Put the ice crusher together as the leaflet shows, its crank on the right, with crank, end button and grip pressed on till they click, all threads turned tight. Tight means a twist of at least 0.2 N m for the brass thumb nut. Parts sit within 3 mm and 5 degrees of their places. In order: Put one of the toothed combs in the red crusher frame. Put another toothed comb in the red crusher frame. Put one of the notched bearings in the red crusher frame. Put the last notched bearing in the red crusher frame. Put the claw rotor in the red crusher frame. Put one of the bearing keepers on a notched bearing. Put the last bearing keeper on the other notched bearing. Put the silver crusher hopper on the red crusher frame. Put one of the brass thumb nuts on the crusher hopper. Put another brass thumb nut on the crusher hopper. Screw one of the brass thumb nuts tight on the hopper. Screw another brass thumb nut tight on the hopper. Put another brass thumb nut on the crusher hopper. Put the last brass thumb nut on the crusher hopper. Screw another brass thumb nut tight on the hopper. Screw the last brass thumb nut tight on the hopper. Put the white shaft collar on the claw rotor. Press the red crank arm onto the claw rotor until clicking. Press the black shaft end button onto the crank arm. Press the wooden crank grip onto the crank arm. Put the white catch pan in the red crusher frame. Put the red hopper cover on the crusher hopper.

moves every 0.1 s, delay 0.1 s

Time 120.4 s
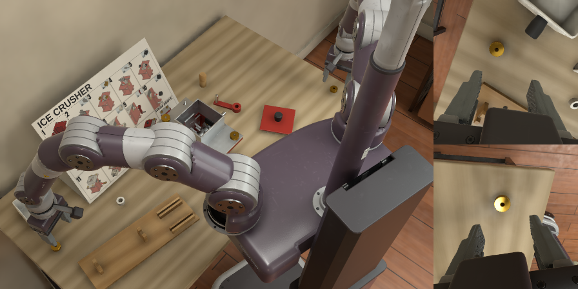C557 R603828530499600498590500457062e600708502 L398823394502600500534499594062e441712388

L498510494
hold
L501499500500500501500
hold
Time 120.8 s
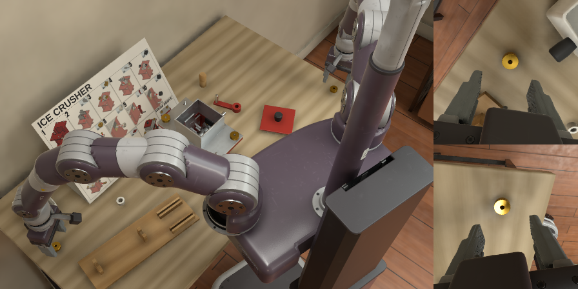C557 R603829530500600499590500457062e600709502 L396828391502600500519499598062e439717386

hold
hold
R501507503500500500484 L497507501500500500484
R502515506 L494514503
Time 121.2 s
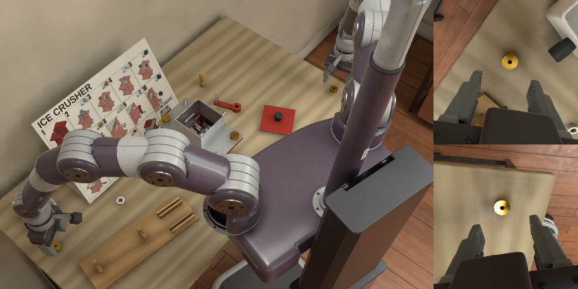C557 R603829531500600499590500457059e600709502 L396829391501600500519499598062e439717386

R502521507 L492520504
R502522506 L492522503
R502519503 L496519501
R502514501 L499514499500500501500
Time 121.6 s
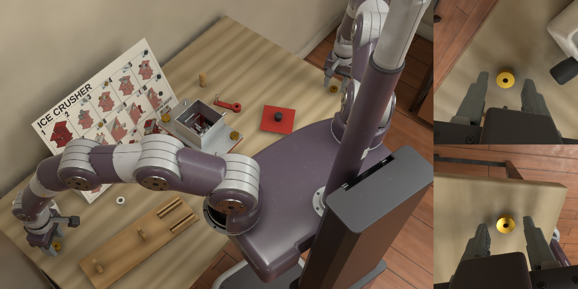C557 R603839534500600498590500457046e601717505 L392838393502600500519499598046e437727387

R501507500 L501507499
hold
hold
R501499499501500500460 L500500499500500500460
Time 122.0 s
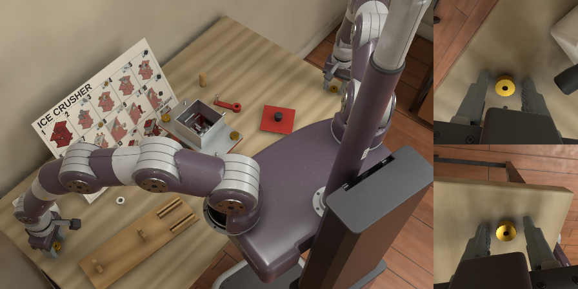C557 R603841534500600499590500457046e601721506 L392841393501600500519500598046e437731387

R501499499501500500460 L500500499500500500460
R501500499500500500469 L501499499500500500460
R501500499
hold
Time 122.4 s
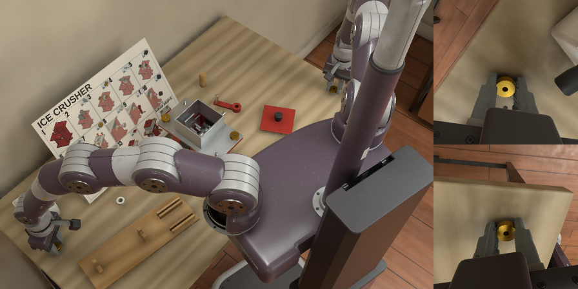C557 R604841534500600499590500457024e601721506 L392841393501600500519500598025e437731387

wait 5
L500499500
hold
hold
hold
R497489499500493500500 L504488501500497500500
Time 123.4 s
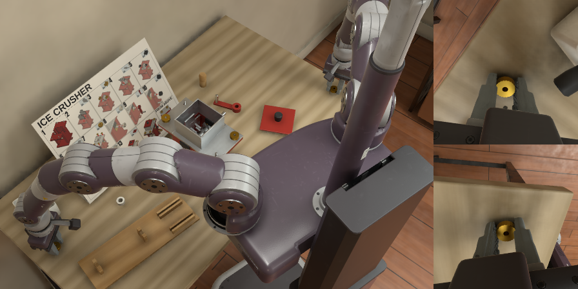C557 R604841534500600499590500457024e601721506 L392841393501600500519500598025e437731387

R492478498500484500500 L509477504500493500500
R483471495500472500500 L519469507500487500500
R473470492500461501500 L529466511500482500500
R462470490500453501500 L538466515500477500500
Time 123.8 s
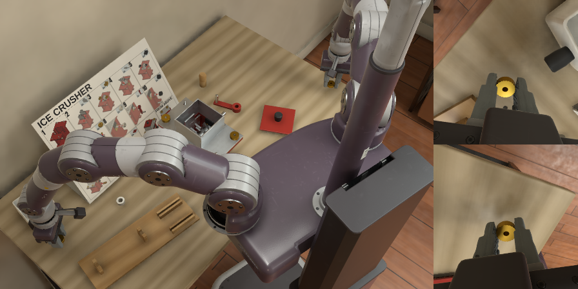C557 R598832532500600500599500488024e598713504 L398831395500600500505500600025e438721389

R454473488499450501500 L545469517500474499500
R449477486499448501500 L549472518500473499500
R447480485499448501500 L551475519500473499500
R446481484499448501500 L552479519500473499500
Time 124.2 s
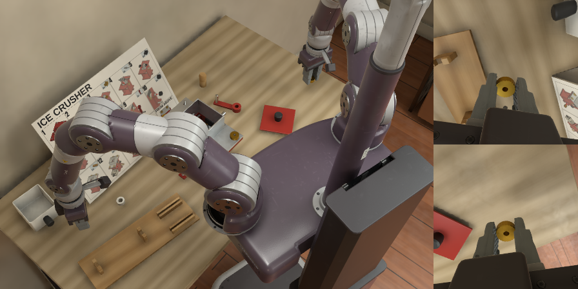C557 R577821527501600500580500560024e584702499 L417818402499600500467500594025e448702394

R445481484500449501500e480492490 L553481519500474499500e524471517
R445482483500450501500 L553482519500476499500
R445482483500450501500 L553482520501477499500
R445482482499450501500 L554483520501478499500
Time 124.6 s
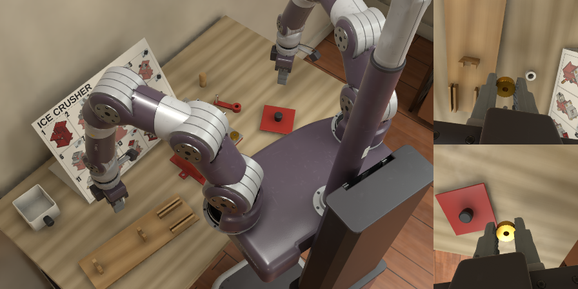C557 R557814522501600500526500597024e569695491 L437811410500600499437500578025e459689401

R445481482499450501500 L554484520500479499500
R446481481499450501500 L554484521500481499500
R446481481499451502500 L553484521501483499500
R446481480499451502500 L553483521501484500500
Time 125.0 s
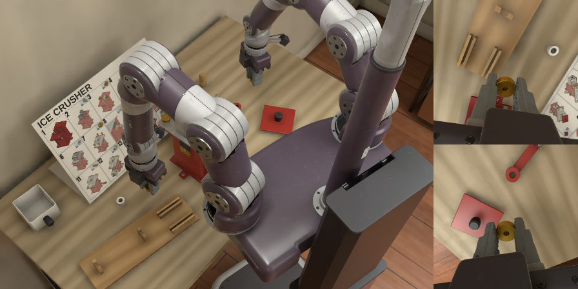C557 R533806514501600500453500588024e556691483 L460805419500600499416500555025e474680408

R447481479499451501500 L552483521500485499500
R447480478499451501500 L552483522500486499500
R448480477499450501500 L552483523501486499500
R449482475499449501500 L550483523501485499500
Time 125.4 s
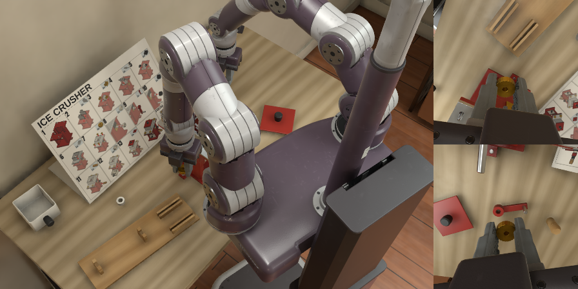C557 R510798505501600500406501533024e545690474 L482798428499600499406499534025e492673413

R451483473499448502500 L546486522501485499500
R457488473499449502500 L537494520500486498500
R465494474500453501500 L527501516500488498500
R476503477500461501500 L515503510501493499500
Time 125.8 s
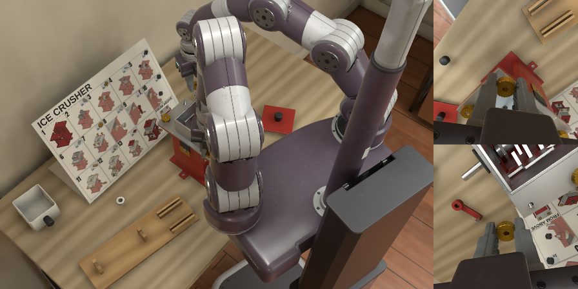C557 R487791493501600500413501450024e536692467 L502793438499600499401499511025e506669415

R487509481499470501500
R496507488499483501500 L502499500
hold
hold
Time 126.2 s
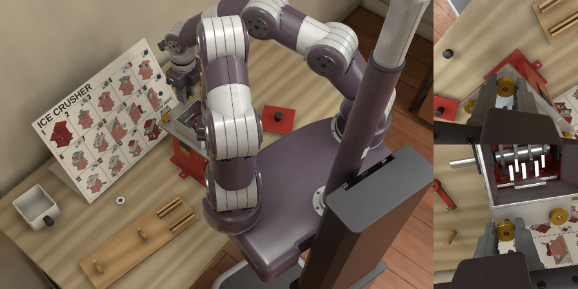C557 R482794486500600500437500422024e532695463 L504793439500600500400500507025e508670417

hold
hold
hold
R498505502 L500505507e500508504
R495510505500499500500 L500510513
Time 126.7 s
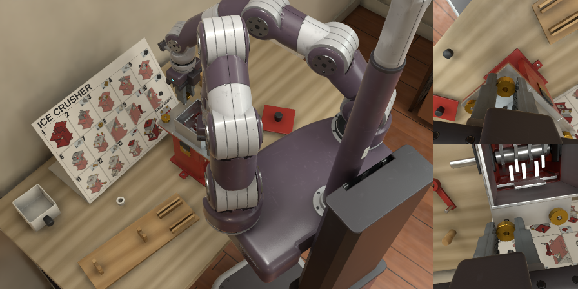C557 R482794487500600500437500422024e532695463 L504793439500600500400500507025e508670417

R497510505 L500509510
R499507502 L501506504
R501507499 L502507499
R501506498 L501507498
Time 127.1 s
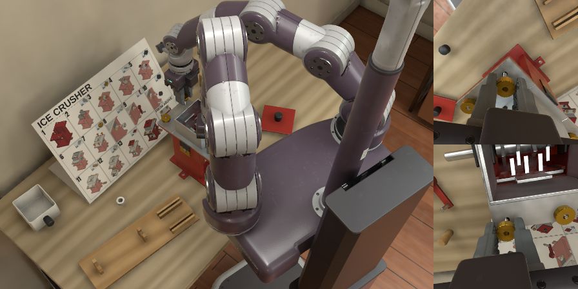C557 R480798489500600499438500422024e530700464 L504797444500600500400500507025e508674421

R501505499
L500501500
hold
L501499500
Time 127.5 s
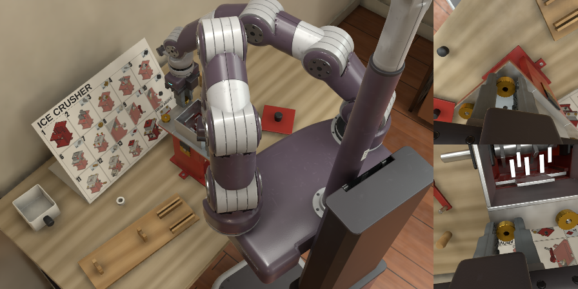C557 R481801488500600500438500422024e530701464 L504800443500600500400500507025e507676422

R501499499 L501500500
R501503499 L501503500
R501506500500504500500 L501505500500504500500
R501504500501525500500 L501504500500525500500
R501502500501547500500 L501501500500548500500
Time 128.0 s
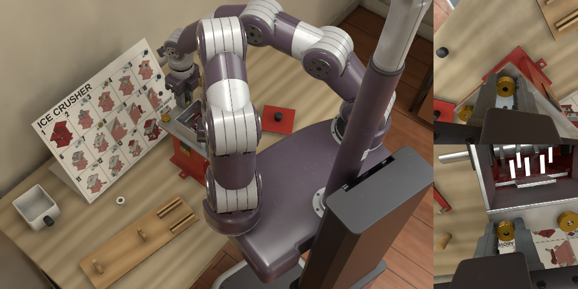C557 R481802488500600500437500422024e529702464 L504801443500600500400500508025e507677423

R501502500500558500500 L501499501500558500500
R501502499500560500500 L501499501500559500500
R501502499500560499500 L501499501500559500500
R501502499500560499500 L501499501500559500500
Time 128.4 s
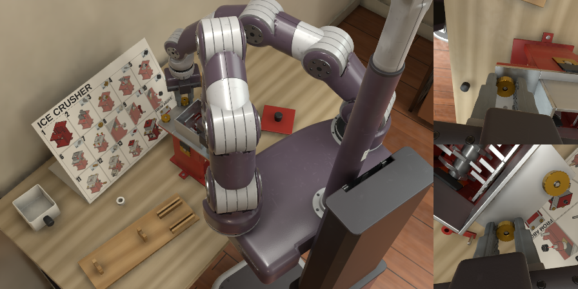C557 R481802488500600500400500492024e529701464 L504801443500600500437500578025e507677424

R501502499500560499500 L501499501500559500500
R501502499500560499500 L501499501500560500500
R501502499500560499500 L501499501500560500500
R502502499500560499500 L501499500500559500500e501500499
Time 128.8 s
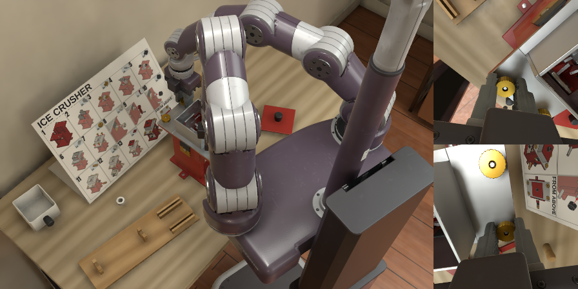C557 R480802488500600500431500572024e529702464 L504801443500600500522500598025e507677425

R501501499500560499500 L501499500500559500500
R501501498500560499500 L501499500500559500500
R501501498500560500500 L501499500500560500500
R501501498500560500500 L501499500500560500500
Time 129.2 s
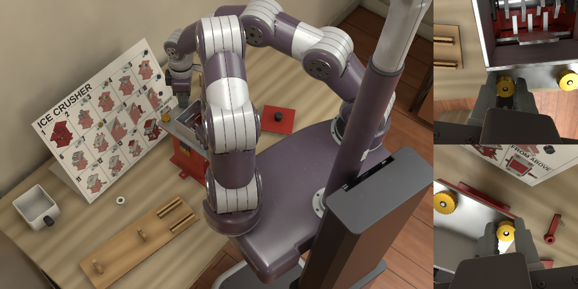C557 R480802488500600500514500599024e529702464 L504801443500600500590500544025e507677425

R501501498500560500500 L501499500500559500500
R501501498500560500500 L501499500500559500500
R501501498500560499500 L501499500500559500500
R501501498500561499500 L501499499500560500500
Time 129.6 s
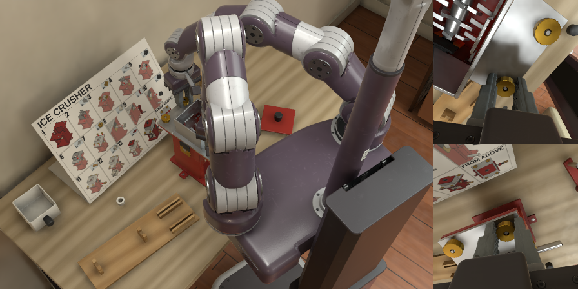C557 R480802488500600500586500551024e529702464 L504802443500600500590500457025e507677425

R500501498500560500500 L501499499500560500500
R500501498500560500500 L501499499500559500500
R500501498500560500500e499501500 L500499500500559500500e500501497
R500501499500560500500 L500499500500559500500
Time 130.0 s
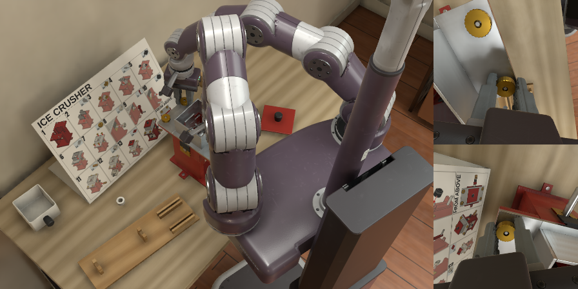C557 R481802488500600500593500464024e529702464 L505802443500600500522500403025e507677425

R500501499500560500500 L500499500500559500500
R500501499500560499500 L500499500500559500500
R500501499500560499500 L500499500500560500500
R500501499500556500500 L500499500500555500500
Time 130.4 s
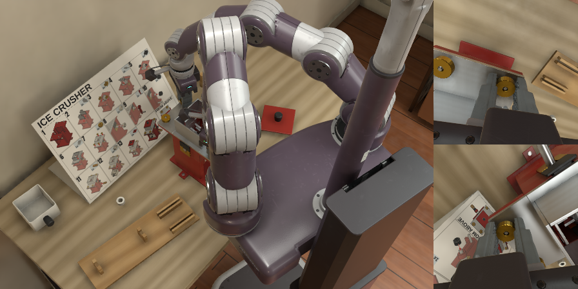C557 R481802488500600500530500405024e529702464 L504802443500600500438500422025e507677425

R500501499500535500500 L500499500500534500500
R500501499500513500500 L500498500500512500500
hold
hold
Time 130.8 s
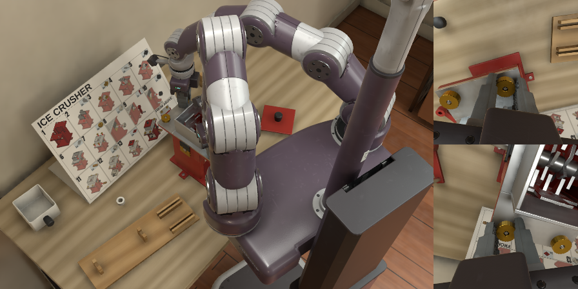C557 R481802488500600500478500403024e529702464 L504802443500600500407500464025e507677425

R500501500500500500510 L500499500500500500510
R500501500500500500509 L500499500500500500508
L501499500
hold
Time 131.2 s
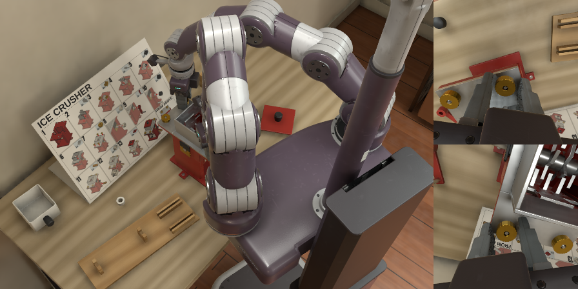C557 R481803488500600500477500403033e529702465 L504802443500600500406500465033e507677425

R501498498500496500500 L501499499500496500500
R501498498500475501500 L501499499500475500500
R501499499500453501500 L501499499500452500500
R501499500500443500500 L501499499500442500500
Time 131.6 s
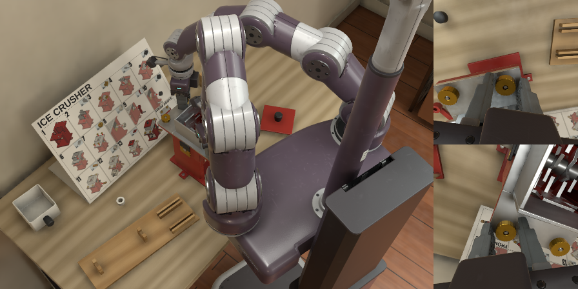C557 R480802488500600500484500401033e529702464 L504801443500600500409500458033e507677425

R501499500500441500500 L501499499500441500500
R501499499499440501500 L501499499500441500500
R501499499499440501500 L501499500500441501500
R501499499500441500500 L501499500500440501500
